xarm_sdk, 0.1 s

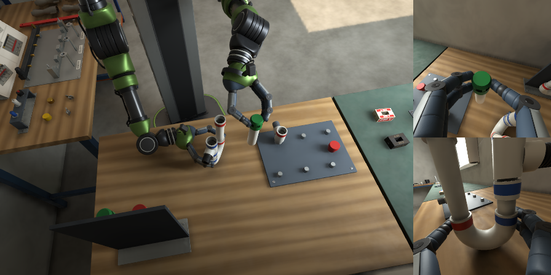R 518 -31 51, 69 71 -11, 72 -70 -1, 97, tips 0 -55 145, 12 60 146, -12 59 146. L 585 59 263, 84 -1 -54, -1 -100 0, 26, tips 0 20 144, 12 -23 146, -12 -22 146. Base. Camera 890 -160 810, -48 13 -87, 38 92 -7
right.set_servo_cartesian([518.5, -30.5, 50.7, -175.3, -83.8, 41.2])
right.set_gripper_position(651)
right.move_thumb(0.0, -54.6, 144.6)
right.move_index(11.5, 59.5, 145.9)
right.move_middle(-11.5, 58.6, 146.1)
left.set_servo_cartesian([585.3, 58.9, 262.7, -179.7, -57.6, -0.7])
left.set_gripper_position(174)
left.move_thumb(0.0, 20.4, 143.6)
left.move_index(11.5, -22.9, 146.3)
left.move_middle(-11.5, -22.2, 146.4)
base.move(0.0, 0.0, 0.0)

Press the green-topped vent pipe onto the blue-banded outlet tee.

right.set_servo_cartesian([518.1, -30.3, 49.9, -174.0, -83.8, 39.9])
right.set_gripper_position(551)
right.move_thumb(0.0, -14.0, 140.0)
right.move_index(11.5, 20.8, 144.7)
right.move_middle(-11.5, 22.8, 144.7)
left.set_servo_cartesian([557.6, 3.9, 288.8, -180.5, -56.5, -0.1])
left.set_gripper_position(75)
left.move_thumb(0.0, -11.5, 127.6)
left.move_index(11.5, 7.1, 133.4)
left.move_middle(-11.5, 6.8, 133.4)
